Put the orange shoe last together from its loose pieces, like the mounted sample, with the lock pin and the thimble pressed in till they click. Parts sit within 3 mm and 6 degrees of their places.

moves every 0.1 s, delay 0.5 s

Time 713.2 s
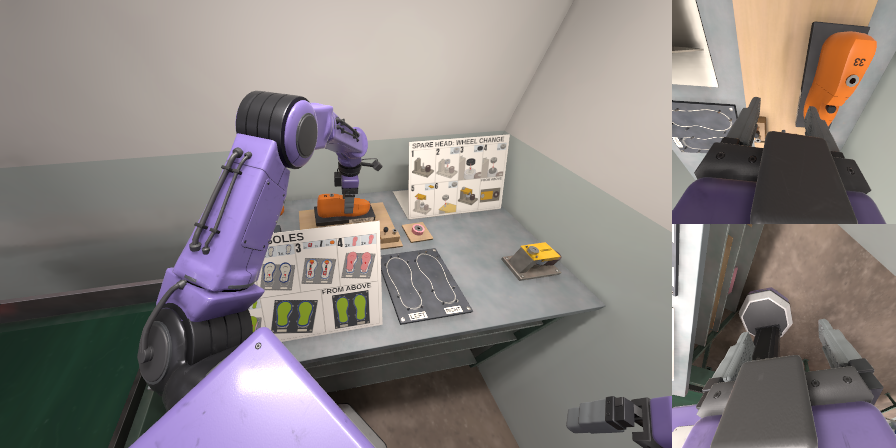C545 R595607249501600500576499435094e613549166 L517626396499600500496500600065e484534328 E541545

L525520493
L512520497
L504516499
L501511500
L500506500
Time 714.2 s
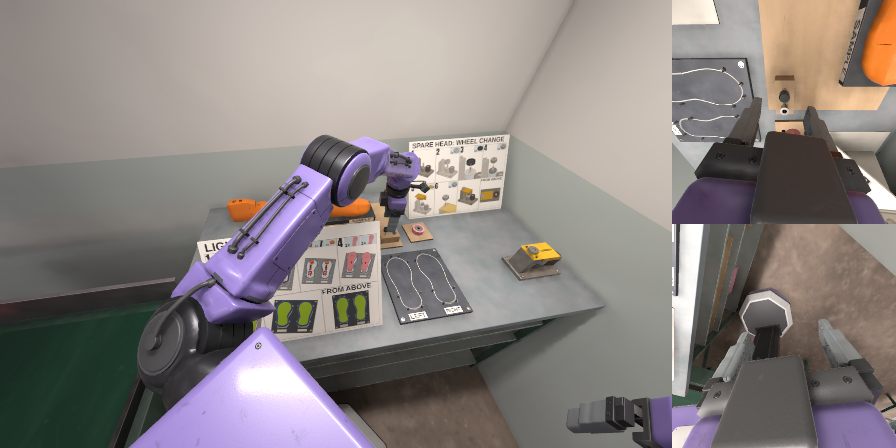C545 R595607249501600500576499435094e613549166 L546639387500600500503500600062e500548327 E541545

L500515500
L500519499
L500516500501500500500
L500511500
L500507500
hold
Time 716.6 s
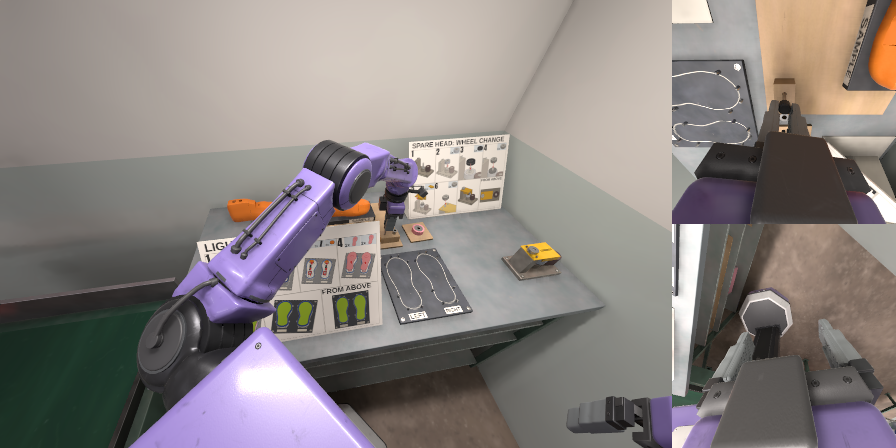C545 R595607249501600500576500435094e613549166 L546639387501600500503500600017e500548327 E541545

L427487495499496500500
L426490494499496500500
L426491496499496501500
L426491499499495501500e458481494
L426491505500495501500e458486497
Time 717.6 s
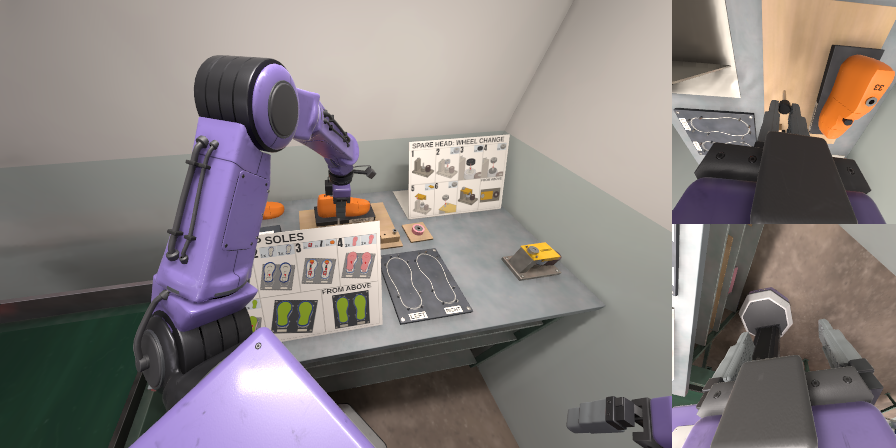C545 R595607249501600500576500435094e613549167 L494623385501600500492500600017e470520320 E541545

L436492538500495501500e470519518
L438492542500495500500
L440494544500496500500
L442496545501496501500
L446499543501496501500
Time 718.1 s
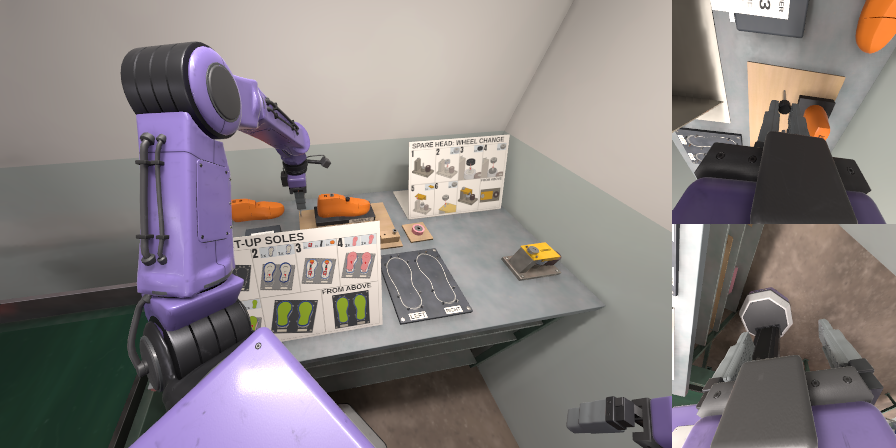C545 R595607249501600500576500435094e613549166 L466620393501600500486501599017e455521323 E541545

L451502540501496501500
L459508533
L467514526501498501500
L479518516
L489518509501499500500
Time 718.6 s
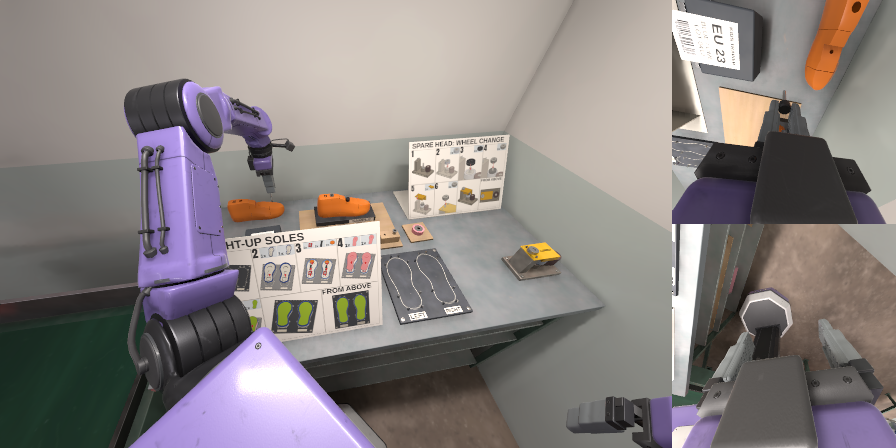C545 R595607248501600500576500435094e613549166 L437617413501600499479501598017e444536334 E541545

L497515504
L500510501
L501506500
L500503500
hold
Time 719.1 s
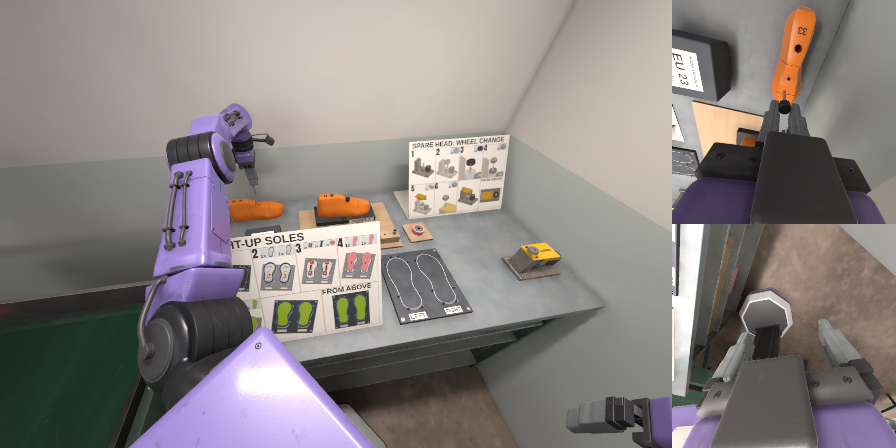C545 R595607248501600500576500435094e613549166 L424622422500600499476501597017e441556342 E541545

hold
hold
hold
hold
L501507500
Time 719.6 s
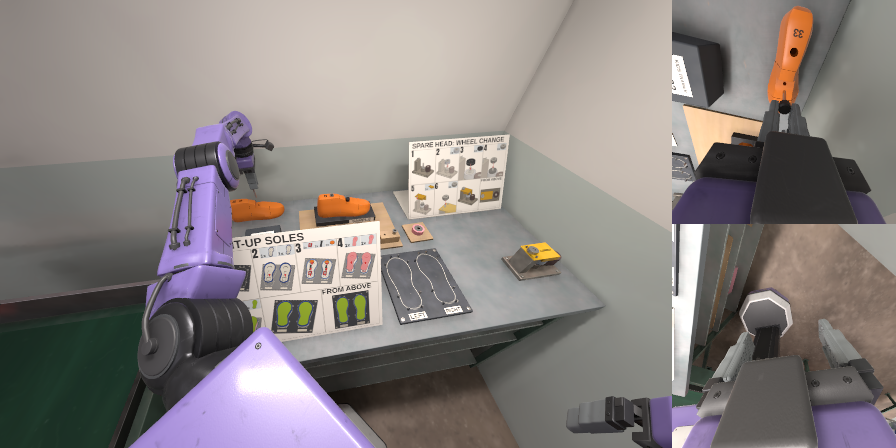C545 R595607249501600500576500435094e613549166 L423626423500600500476500597017e440558342 E541545

L501514500501500501500
L501522499
L501525499
L500524499501500501500
L500520500
L500518501
L501517500
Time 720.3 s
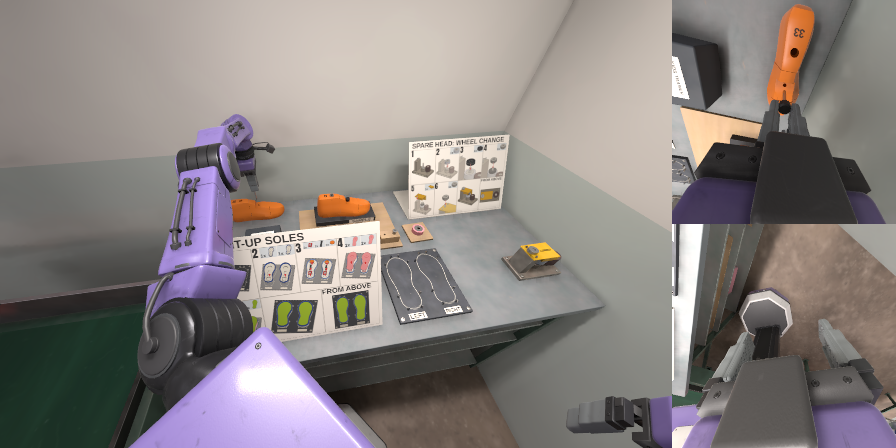C545 R595607249501600500576499435094e613549166 L423631423499600500476500597017e441558343 E541545

L500518500
L500517500
L500518500
L500518500
L500520500
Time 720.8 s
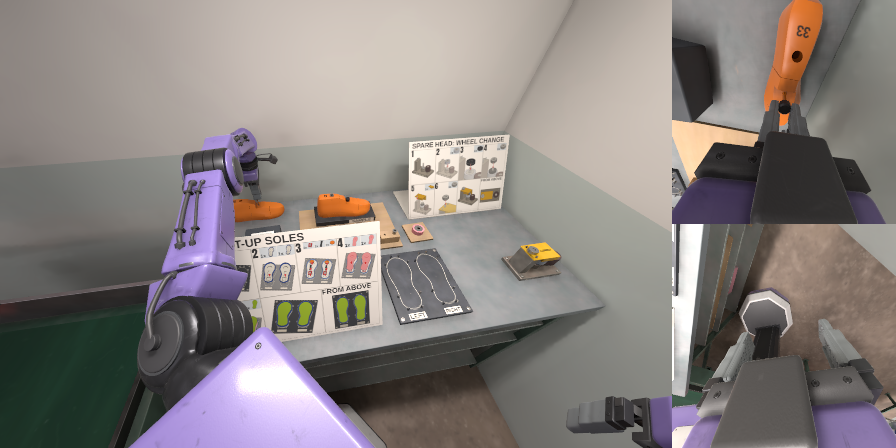C545 R595607249501600500576500435094e613549166 L423639423499600501476499597017e442562344 E541545

L499518500
L500515500
L500512500
L500509500
hold
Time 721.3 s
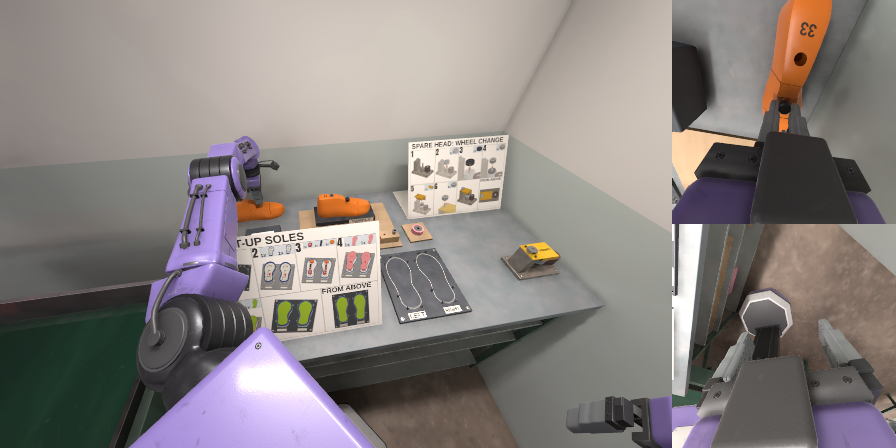C545 R595607249501600500576500435094e613549167 L423646424498600502476498597017e442566345 E541545

hold
L500505500
L500501500499499499516
hold
hold
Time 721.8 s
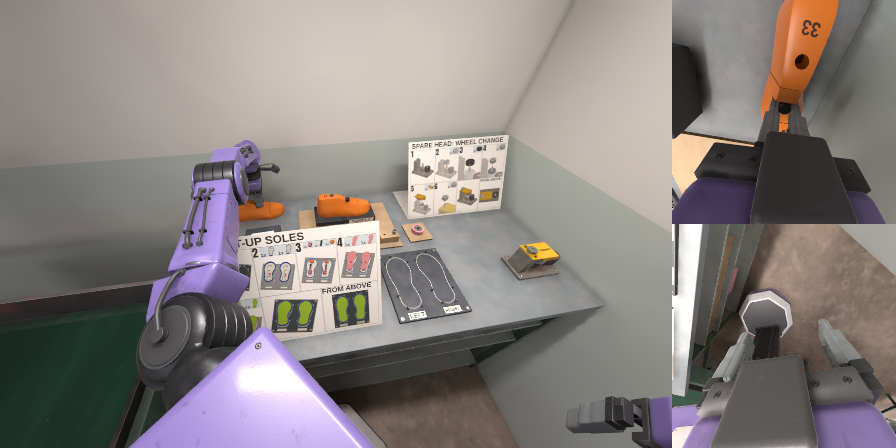C545 R595607249501600501576500435094e613549167 L423647424498600502476498597017e442568346 E541545

L500498499
L500496499
L500491499
L500483500
L502469500
L507458498499501500503
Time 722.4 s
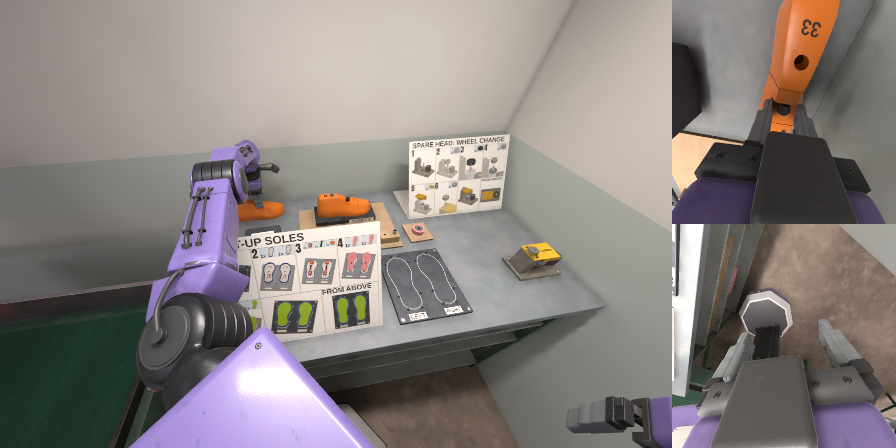C545 R595607248501600500576499435094e613549166 L423647423499600501475499597033e442567344 E541545

L523452493499502500500
L541454488499503499500
L558465483499503499500
L567477481499504500505e524458485
L571490479499504500500
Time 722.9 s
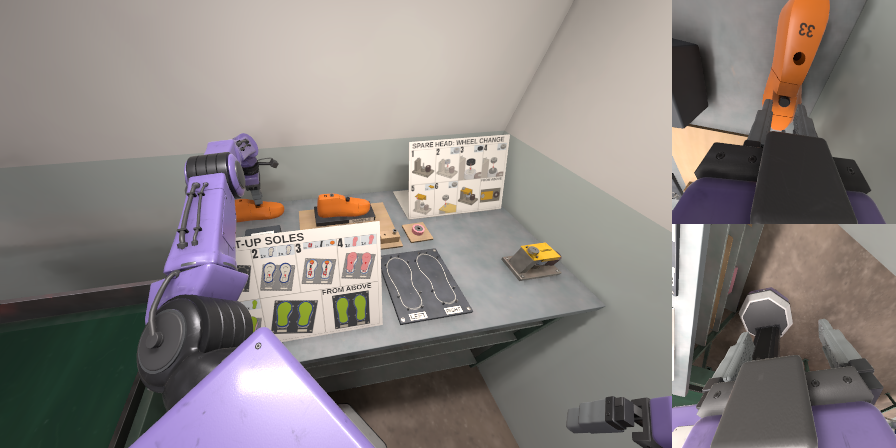C545 R595607248501600500576499435094e613549166 L424638423499600501475499597035e442560343 E541545

L572497480499505500500
L573502479499504500500
L573504480499504500505
L573505479500504499500
L573504480500505499503
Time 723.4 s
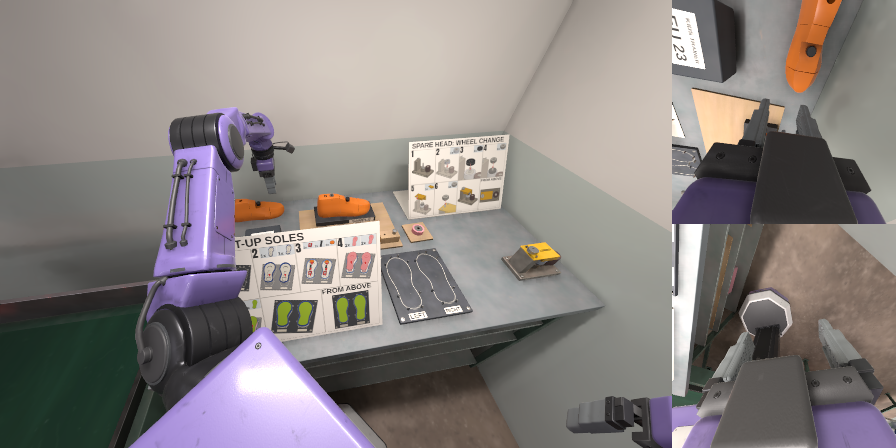C545 R595607249501600500576499435094e613549167 L448624417499600501480499598041e450541337 E541545

L572504479500505499500
L572504480500505500503
L572505480500504500500
L572505480500504500500e533507494
L572505480499504499500e532510494
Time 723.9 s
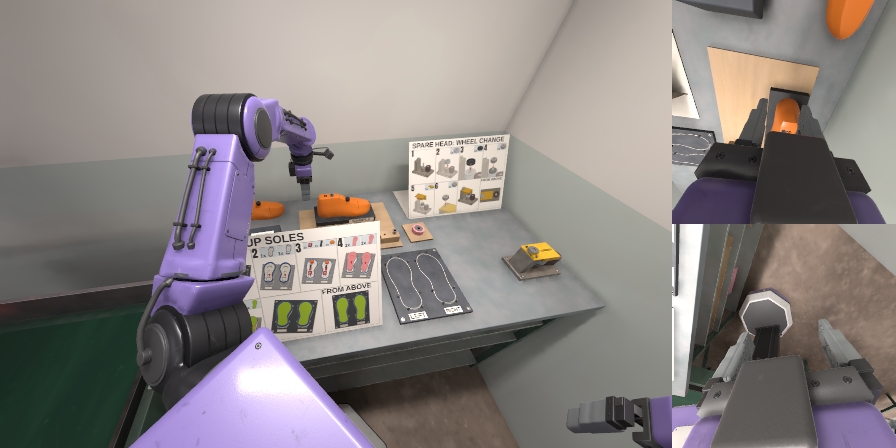C545 R595607249501600500576499435094e613549166 L480625408500600500487500599049e466534333 E541545

L572505480500505499505e533513494
L572506480500505499500
L571508480500504500500
L566511481500504500500
L559514483500504499503
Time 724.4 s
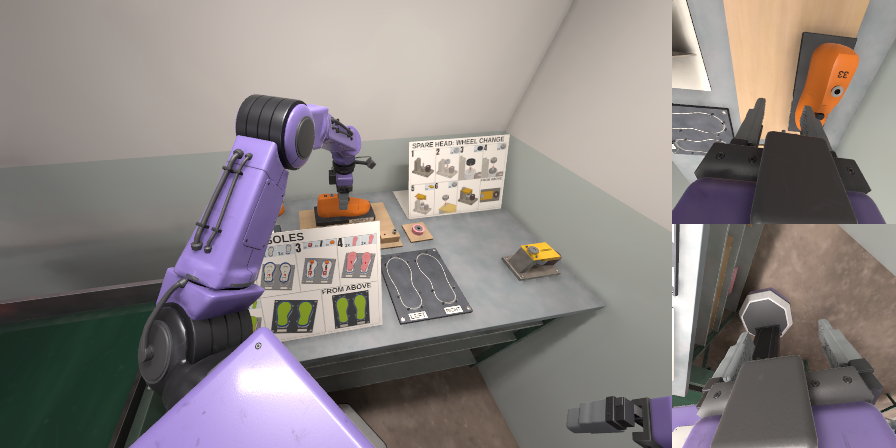C545 R595607249501600500576499435094e613549166 L515627398499600500494500600057e482536330 E541545

L548517487500503499500
L537519490500502499500
L523521494
L512520497
L504516500
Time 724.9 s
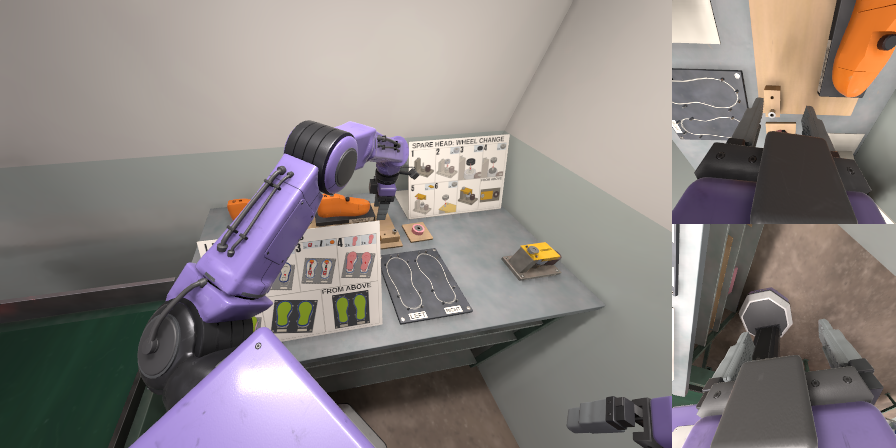C545 R595607249501600500576500435094e613549166 L545632390499600500501500600060e498545327 E541545

L501511500
L500506500
hold
L500501500
hold
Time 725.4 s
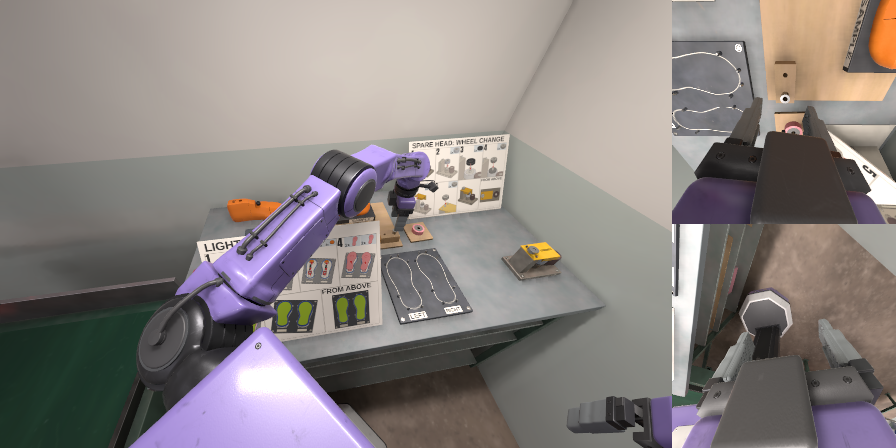C545 R595607249501600500576500435094e613549166 L553639388500600500502500600060e503555327 E541545

hold
L500505501500501500486
L500510502500501500481
L501515502
L501516502
L501513501
L500510500
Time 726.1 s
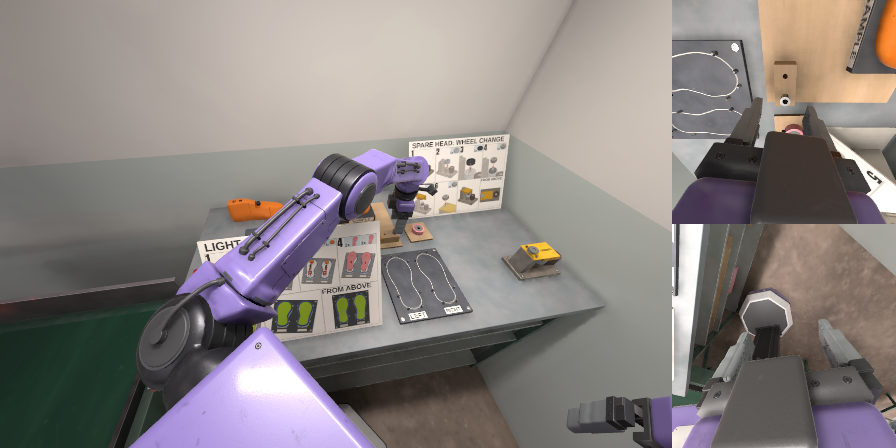C545 R595607249501600500576500435094e613549166 L553641388500600500502500600060e504556327 E541545

L500506500
hold
L500502500
hold
L500501500500500500460
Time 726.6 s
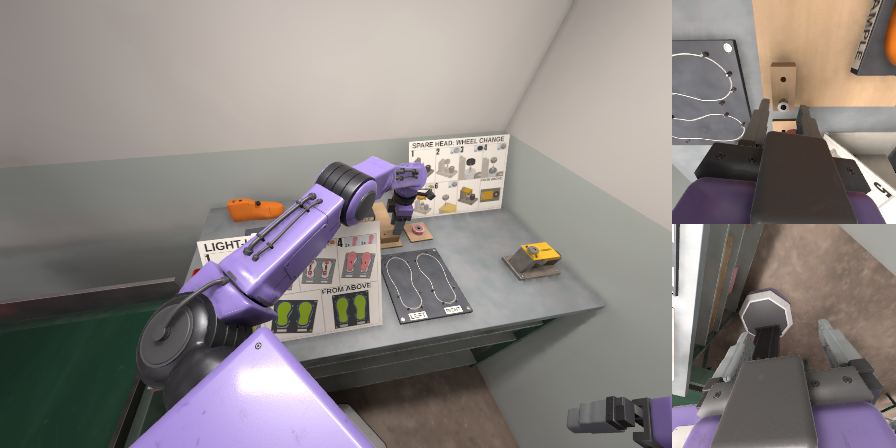C545 R595607249501600500576500435094e613549166 L554648389500600500503500600041e504561328 E541545

hold
hold
hold
hold
hold
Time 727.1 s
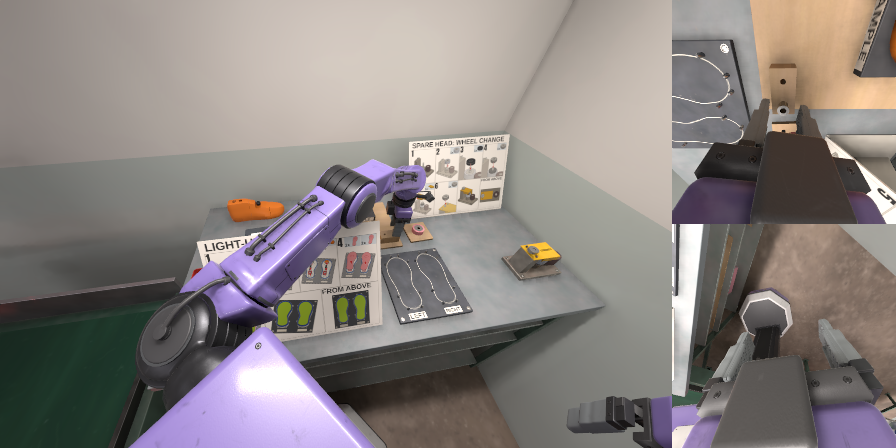C545 R595607249501600500576500435094e613549166 L554649389500600500503500600029e505562328 E541545

L500495500
L499488500
L495479501
L488473502
L472471505
L455472509
L440477513
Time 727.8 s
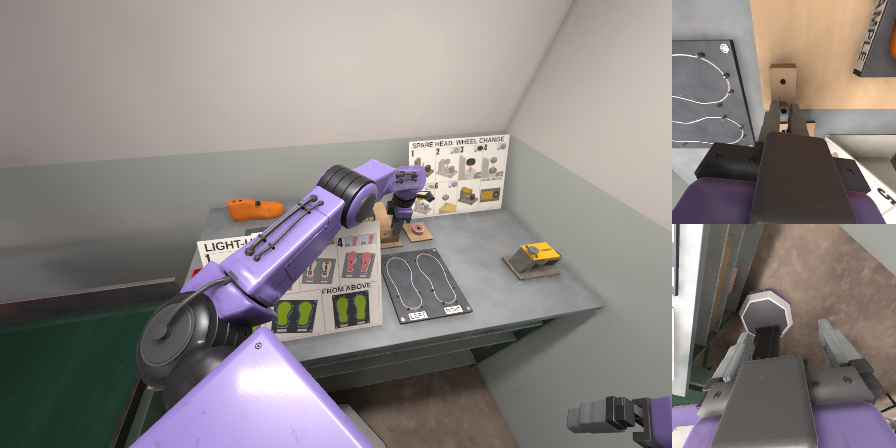C545 R595607249501600500576500435094e613549166 L554647389500600500503500600016e504561328 E541545

L431481515
L428486516
L426488516
L427490516e458480507
L426491515
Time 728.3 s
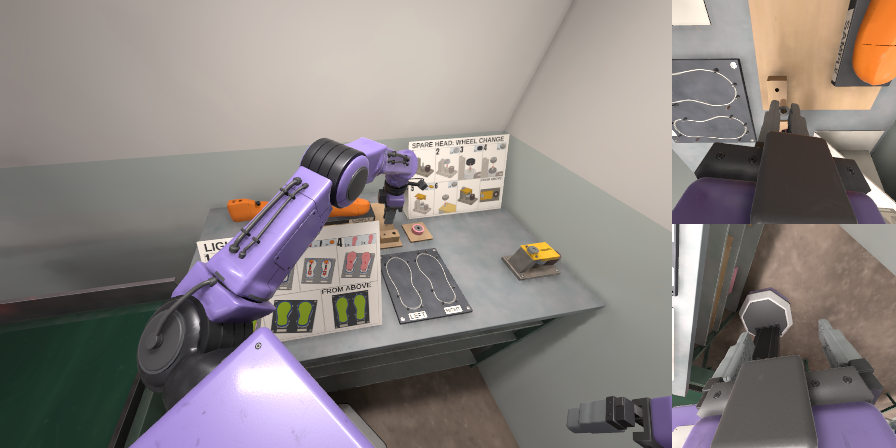C545 R595607249501600500576500435094e613549167 L540636392500600501503499600016e497546328 E541545

L427491515
L426491516
L427491516
L426492516
L427492516
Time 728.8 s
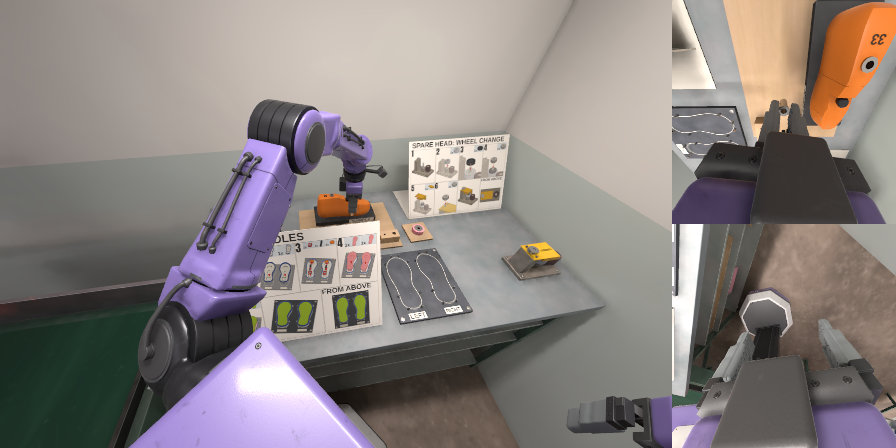C545 R595607249501600500576500435094e613549166 L505630399500600500503500600016e479535331 E541545

L427491516
L427491516
L427491516e461510504
L427492515
L427492515
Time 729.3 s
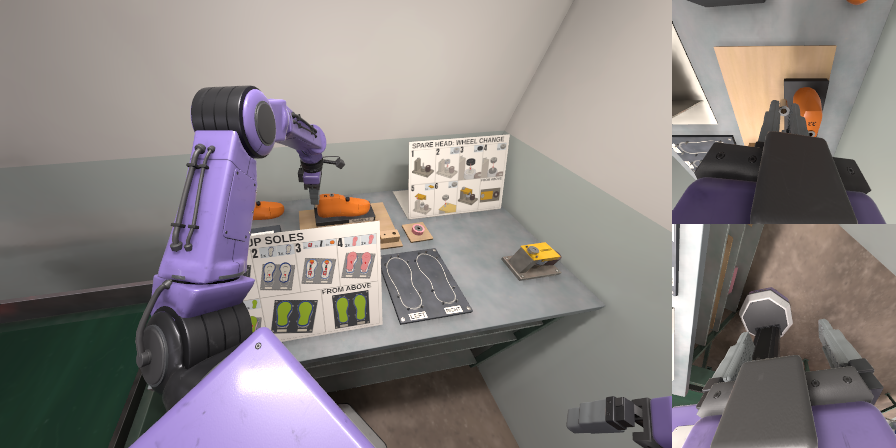C545 R595607249501600500576500435094e613549166 L475626405500600500503500600016e462532332 E541545

L427493516
L428495516
L432499515
L439502514
L449508511
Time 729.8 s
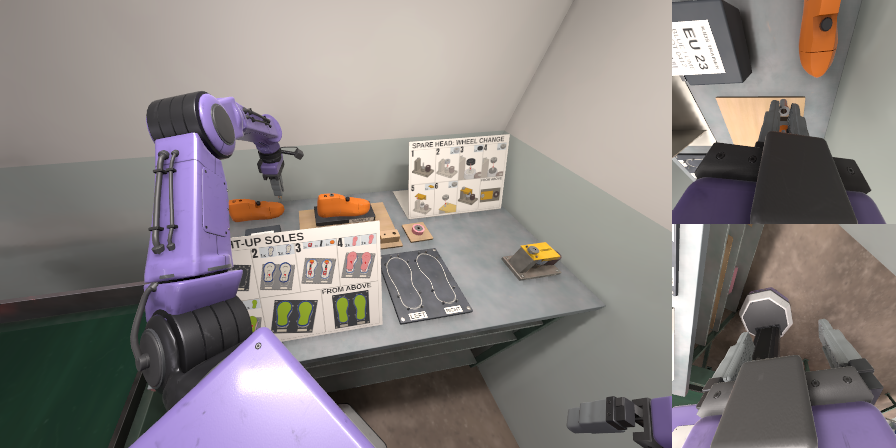C545 R595607249501600500576500435094e613549166 L443622412500600500503500600016e445536334 E541545

L460513509
L474517506
L486517503
L495515502
L499510501
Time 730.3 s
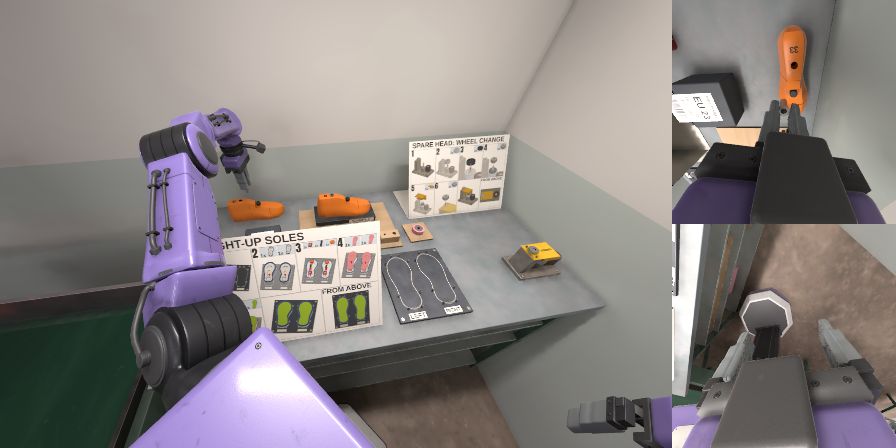C545 R595607249501600500576500435094e613549166 L414622418500600500503500600016e434551338 E541545

L501506500
L501503500
hold
hold
hold
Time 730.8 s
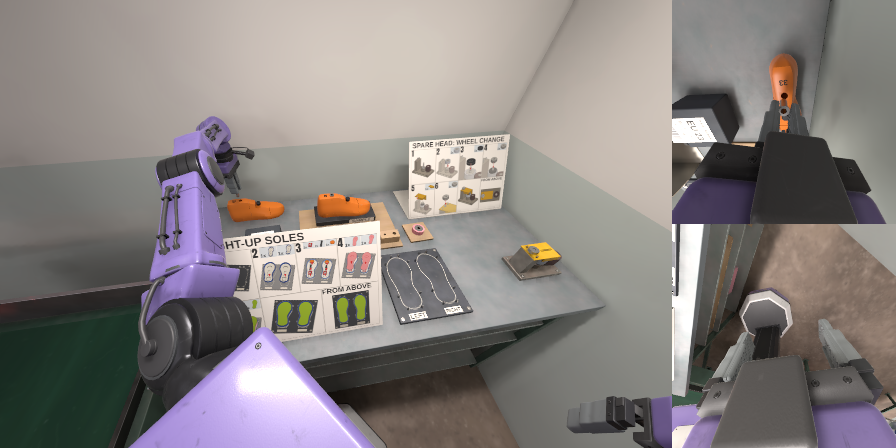C545 R595607249501600500576500435094e613549166 L406629420500600500503500600016e432562341 E541545

L500500499
hold
hold
hold
L500502500
L500505500
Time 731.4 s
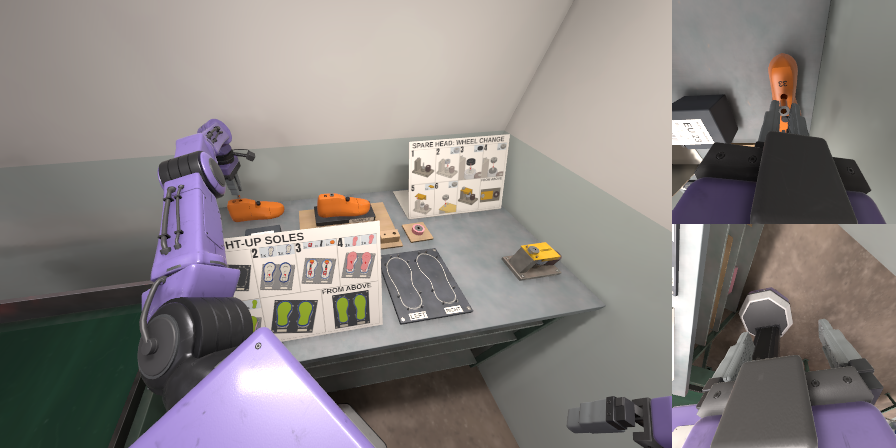C545 R595607249501600500576499435094e613549166 L407630420500600500503500600016e432562341 E541545

L500509500501500501500
L500511500
L500511500
L500510500
L500511500501499500500
L500515500
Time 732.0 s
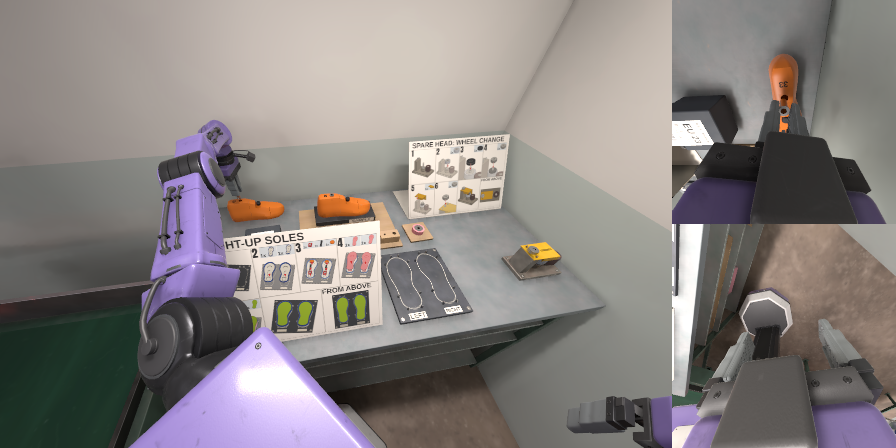C545 R595607249501600500576499435094e613549166 L407632420500600500503500600016e432562341 E541545

L499518500
L498520500
L497519500
L497517500
hold
